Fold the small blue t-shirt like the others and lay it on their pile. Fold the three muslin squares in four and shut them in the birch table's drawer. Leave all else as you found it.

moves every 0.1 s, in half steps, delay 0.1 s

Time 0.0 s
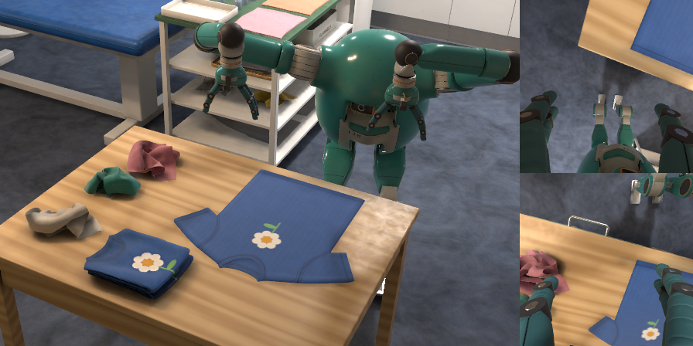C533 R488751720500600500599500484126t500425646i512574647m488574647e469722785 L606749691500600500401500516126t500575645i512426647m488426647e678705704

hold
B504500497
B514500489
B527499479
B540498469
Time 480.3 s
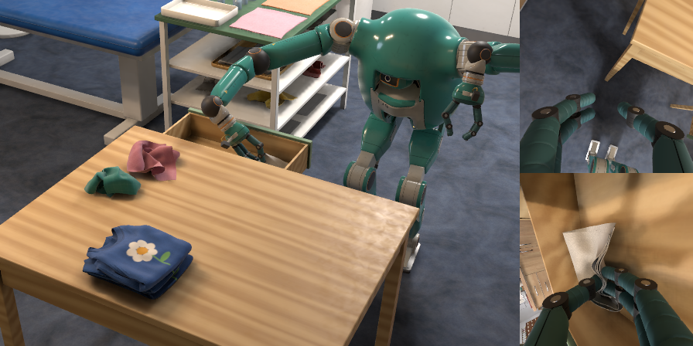C533 R510815755567567469440574531000t500489646i512502647m488502647e508765836 L656760710481591462402486515030t500524645i512477647m488477647e739718749

R479508514496502496500
R477506514496502496500
R479504512496502496500
R479502512
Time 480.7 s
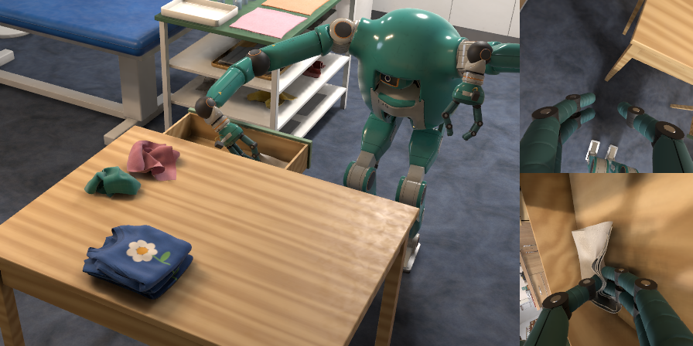C533 R505816758569564466443577529000t500489646i512502647m488502647e508767837 L656760710481591462402486515030t500524645i512477647m488477647e739718749

R479502512498500498500
R479502510498500496500
R479502510
R483500509500500498500
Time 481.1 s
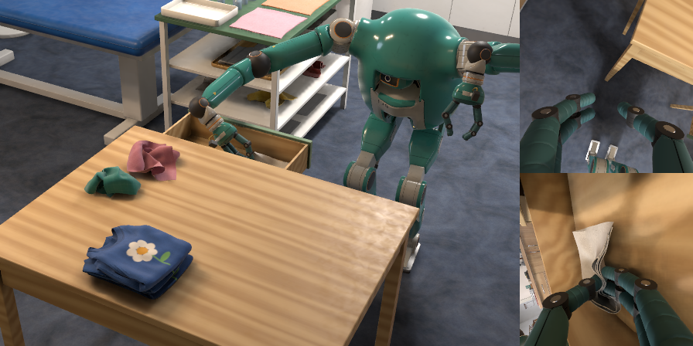C533 R500817760570562464445578528000t500489646i512502647m488502647e509767835 L656760710481591462402486515030t500524645i512477647m488477647e739718749

R489500507
R494500504
hold
hold
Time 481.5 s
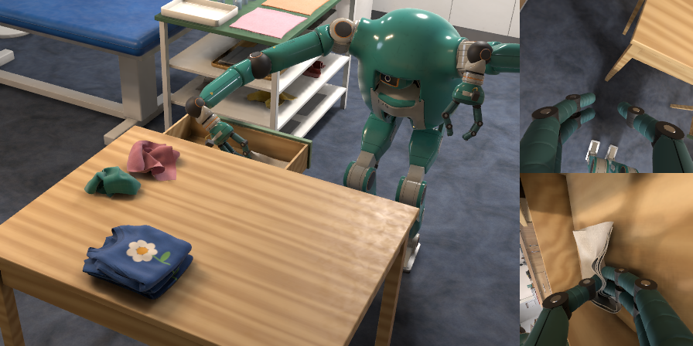C533 R499817761570562465445578528000t500489646i512502647m488502647e510767834 L656760710481591462402486515030t500524645i512477647m488477647e739718749

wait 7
Rt500516493i500488494m500489494
Rt500511495i500494496m500495496
R500498500t500504499i500504499m500504499
Rt500500499i500508500m500508500
Rt500499500i500507499m500507500
Ri500506499m500505500
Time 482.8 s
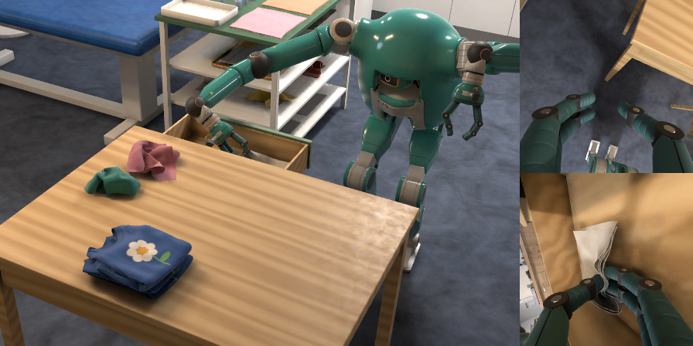C533 R499817761570562465445578528001t500490645i512508647m488508647e509767834 L656760710481591462402486515030t500524645i512477647m488477647e739718749

Rt500497500i500504500m500504500
hold
R500498500t500496500i500503500m500503500
hold
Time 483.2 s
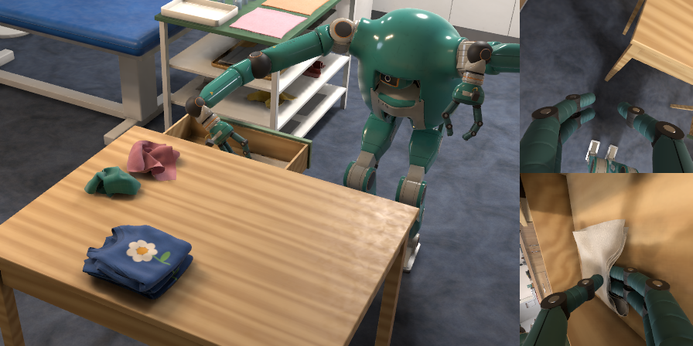C533 R499816761570562465445578528009t500487645i512512647m488512647e509767834 L656760710481591462402486515030t500524645i512477647m488477647e739718749

Ri500502500m500502500
hold
Rt500498500i500503500m500503500
R500498500
Rt500498500
hold
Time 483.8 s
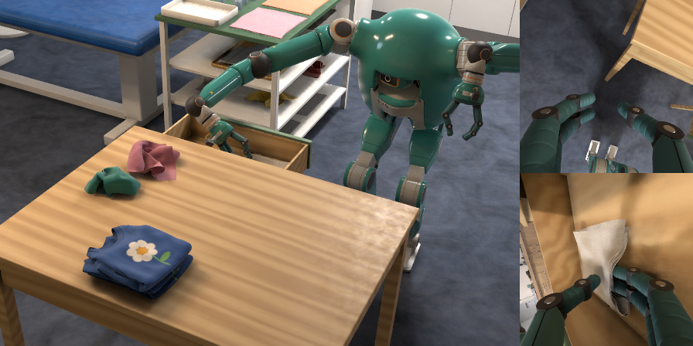C533 R499816761570562465445578528017t500483645i512516646m488516647e509767834 L656760710481591462402486515030t500524645i512477647m488477647e739718749

Rt500497500i500502500m500502500
Rm500502500
R500498500
hold
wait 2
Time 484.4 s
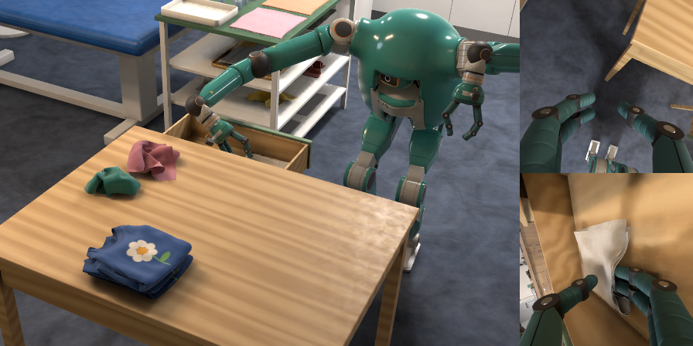C533 R499816761570562465445578528022t500480645i512519646m488519647e509767834 L656760710481591462402486515030t500524645i512477647m488477647e739718749

R496502502
R490502505500502502500i500501500m500501500
R485500507501502506500
R483500509503502508500
R481500510503502508500
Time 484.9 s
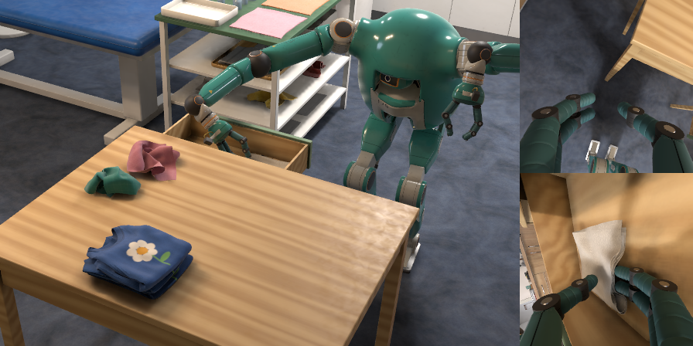C533 R496816762568564464443577529023t500480645i512519646m488519647e509766835 L656760710481591462402486515030t500524645i512477647m488477647e739718749

R481500510501502508500t500499500
R481500510501502508500
R483500509503502508500t500498500i500501500m500501500
R483492509503502512500t500499500
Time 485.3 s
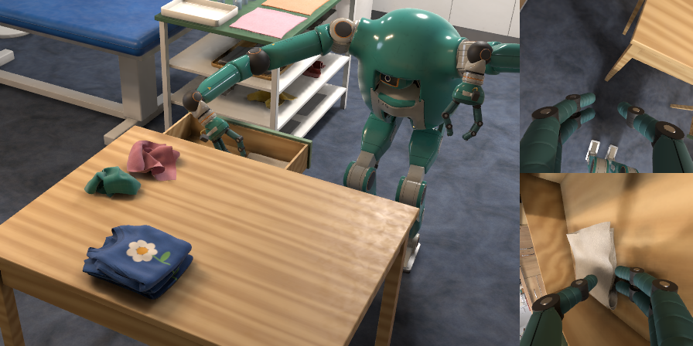C533 R492816764564568464439573531024t500479645i512519646m488520647e508765837 L656760710481591462402486515030t500524645i512477647m488477647e739718749

R481484510503504514500t500498500i500502500m500502500
R481474510503504516500t500499500
R485466509504504518500t500498500i500502500m500502500
R491458507504504520500
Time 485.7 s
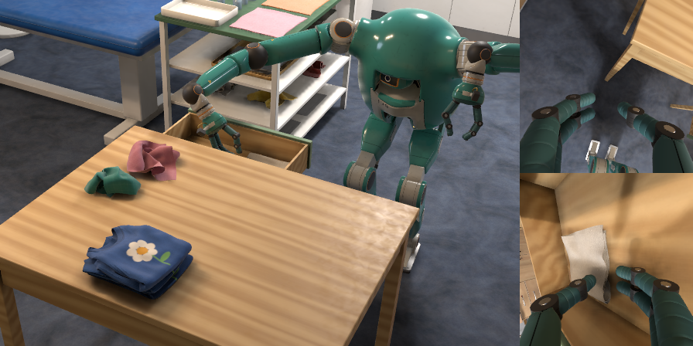C533 R488812766555576464432565534027t500477646i512521646m488521647e505759843 L656760710481591462402486515030t500524645i512477647m488477647e739718749

R494454504506504520500t500498500i500502500m500502500
R494450503506502522500
R496444502508502521500t500498500i500502500m500502500
R498436500508502521500t500499500e497452512
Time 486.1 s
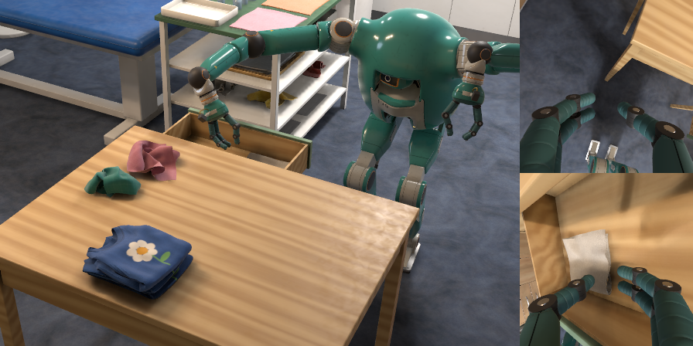C533 R486802767541585466424552538031t500475646i512523647m488523647e504751849 L656760710481591462402486515030t500524645i512477647m488477647e739718749

R498434500506502522500t500499500i500502500
R500442500506502518500i500501500
R500456500505500512500
R500478500503500506500
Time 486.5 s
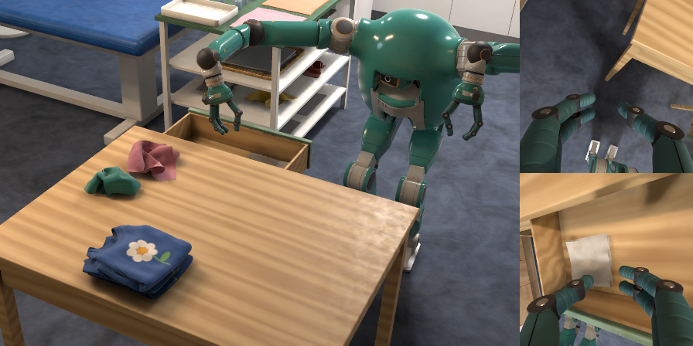C533 R486789768528591470418539542033t500474646i512525647m488524647e504743850 L656760710481591462402486515030t500524645i512477647m488477647e739719749

R500494500
R500500500
hold
R502498500
R504490498500506500500
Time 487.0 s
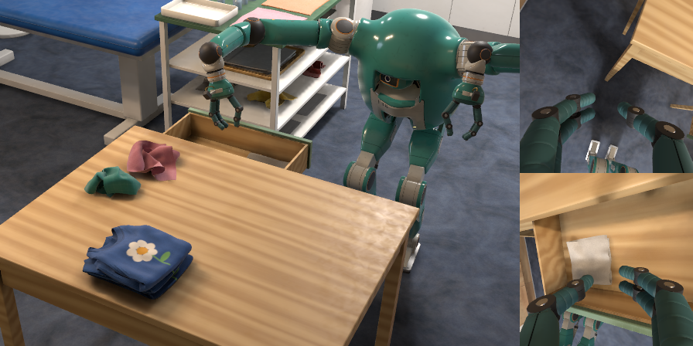C533 R486788768527592471417538542034t500474646i512525647m488524647e504743850 L656760710481591462402486515030t500524645i512477647m488477647e739719749

R510480497502514502500m500501500
R516468495502524502500
R520460494504530502500
R522456494504532502500
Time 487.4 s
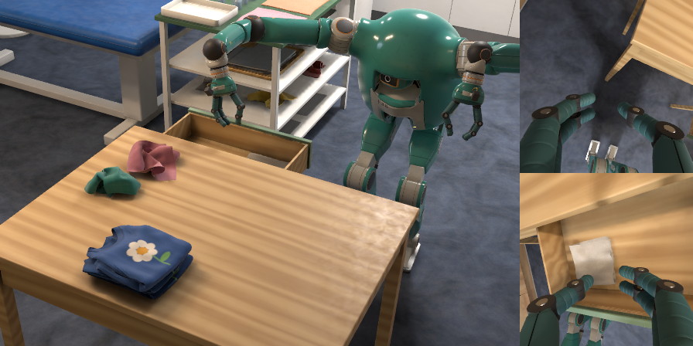C533 R488782767522592469423536553034t500474646i512525647m488525647e504739853 L656760710481591462402486515030t500524645i512477647m488477647e739719749

R523458492504532504500t500499500i500501500
R523460492504532504500
R525462490504532502500
R525466492502534502500
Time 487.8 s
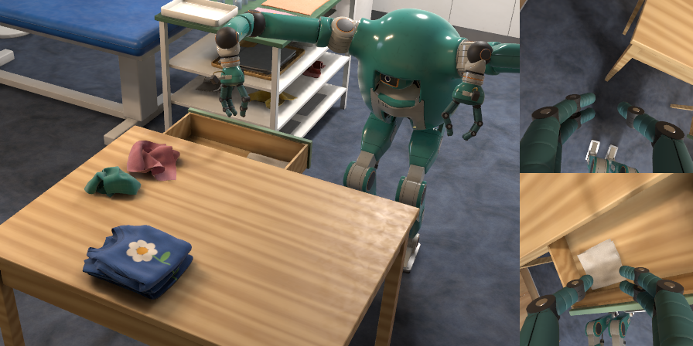C533 R493774765512594467438532571035t500473646i512526647m488525647e504736854 L656760710481591462402486515030t500524645i512477647m488477647e739719749

R527468492500534500500t500499500i500501500m500501500
R527468490498532498500
R527470490498532498500
R527472490496532498500
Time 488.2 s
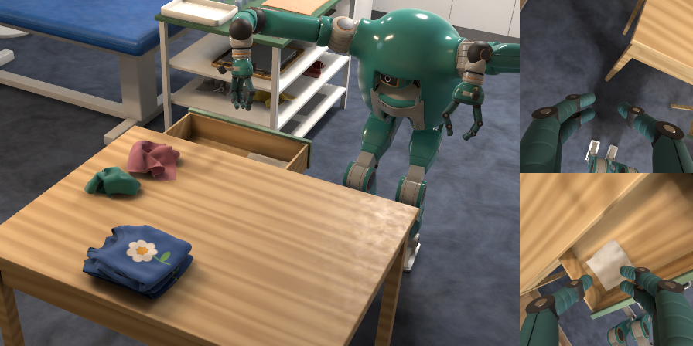C533 R499767763503594465457533584037t500473646i512526647m488526647e504733854 L656760710481591462402486515030t500524645i512477647m488477647e739719749

R529474489496532496500m500501500
R529472489496532496500
R531474489496534496500
R531476489496534496500
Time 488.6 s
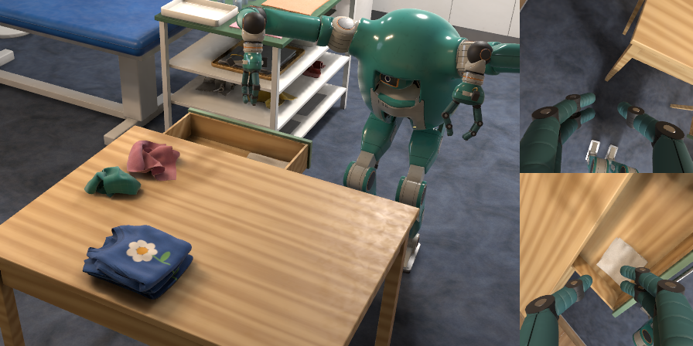C533 R505761761496593462479536591037t500472646i512526647m488527647e505732852 L656760710481591462402486515030t500524645i512477647m488477647e739719749

R531478489496532498500t500499500i500501500e505484484
R531478487496532498500
R533480487496532496500
R533482487496532496500
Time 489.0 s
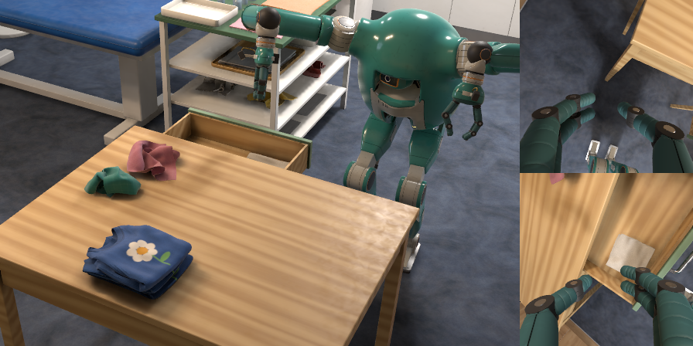C533 R510756759489591461500539592038t500472646i512527647m488527647e506730850 L656760710481591462402486515030t500524645i512477647m488477647e739719749

R533484487496532498500t500499500i500501500m500501500
R527488490498526498500
R519492492498518498500
R510496495498510498500
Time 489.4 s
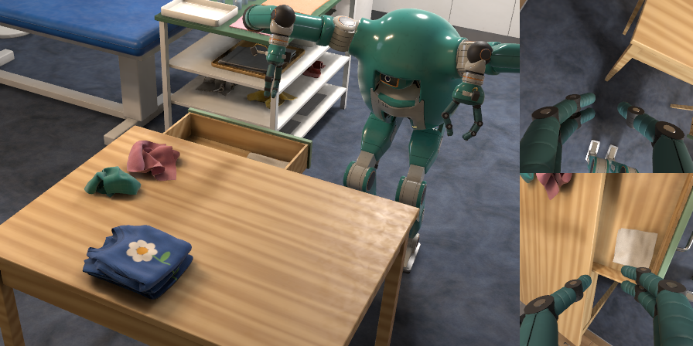C533 R517753756482591462522542588040t500471646i512528647m488528647e507728843 L656760710481591462402486515030t500524645i512477647m488477647e739719749

R504500500500504500500
hold
hold
hold
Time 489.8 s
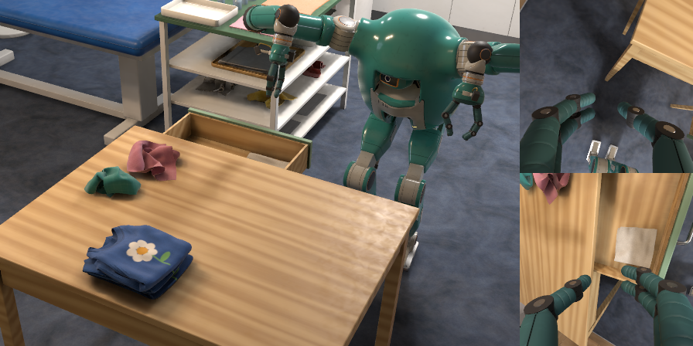C533 R518753756481590462525542587040t500471646i512528647m488528647e507728842 L656760710481591462402486515030t500524645i512477647m488477647e739719749

B503497500
B509492500
B516486500
B522480500
B527475501
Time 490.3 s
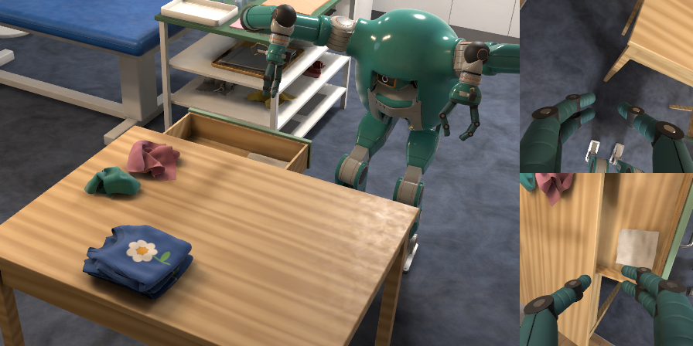C533 R513752753481590462525542587040t500471646i512528647m488528647e499728839 L650760707481591462402485515030t500524645i512477647m488477647e731719746

B532472501
B536469500
B538466500
B539464501
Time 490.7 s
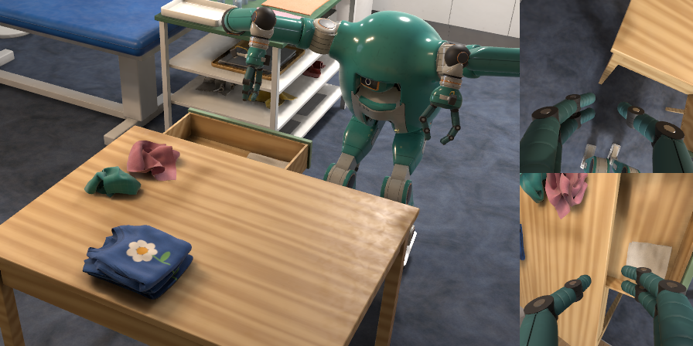C533 R495753746481590462525542587040t500471646i512528647m488528647e481728832 L633760700481591462402486515030t500524645i512477647m488477647e713719739

B540463501
B540464500
B538466500
B535469501
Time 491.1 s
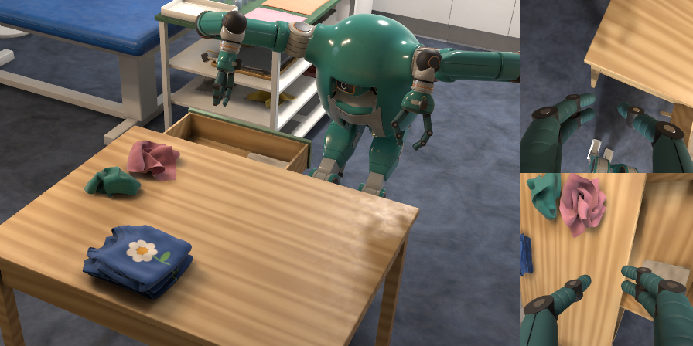C533 R473753738481590462525542587040t500471646i512528647m488528647e459728823 L611760692481591462402486515030t500524645i512477647m488477647e691719731

B532472501
B528475500
B522480500
B516485500
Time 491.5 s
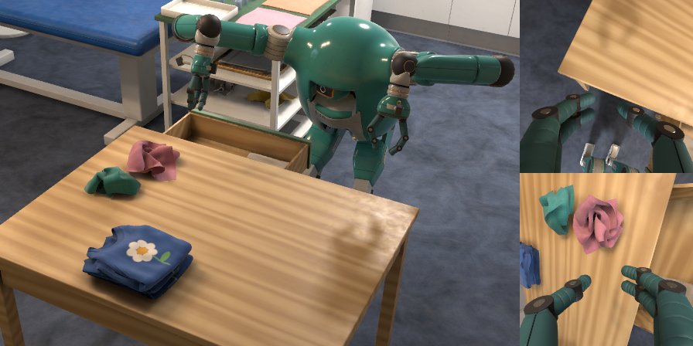C533 R457753731481590462525542587040t500471646i512528647m488528647e444728817 L595760685481591462402486515030t500524645i512477647m488477647e676719725

B510491500
hold
hold
hold
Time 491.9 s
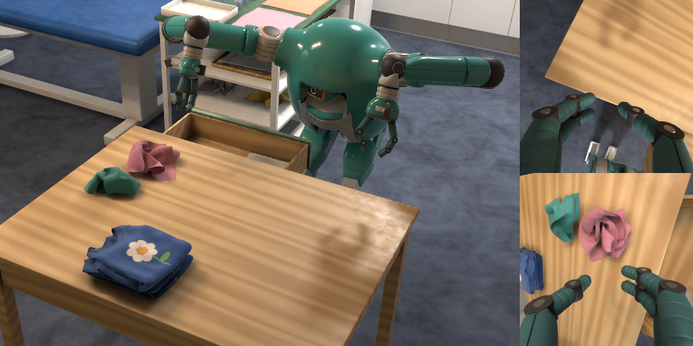C533 R452753729481590462525542587040t500471646i512528647m488528647e441728816 L590760684481591462402486514030t500524645i512477647m488477647e673719724

hold
hold
R492514495504502498500
R483530489510504495500t500501500
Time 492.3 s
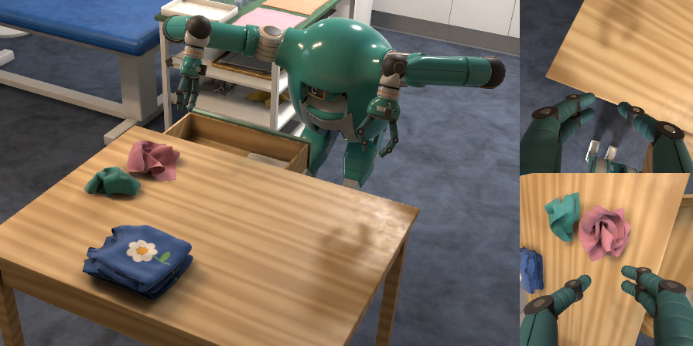C533 R453753729481590462525542587040t500471646i512528647m488528647e441728816 L591760684481591462402486514030t500524645i512477647m488477647e673719724

R472546482513506491500
R466556479517506489500i500499500m500499500
R466558479519506488500
R470554482519508488500
